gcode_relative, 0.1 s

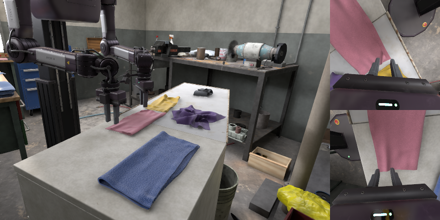R 401 -144 840, 0 0 -100, 100 -1 0, 31. L 396 94 841, 0 0 -100, -81 59 0, 30. Base. Camera 917 -719 1160, -42 84 -34, 89 46 4

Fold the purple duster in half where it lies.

T1 G91 G1 X1.1 Y0.5 Z11.8 A0.0 B-0.6 C0.3 S30.6
T2 G91 G1 X1.8 Y0.1 Z11.4 A-0.2 B-0.6 C1.5 S30.3
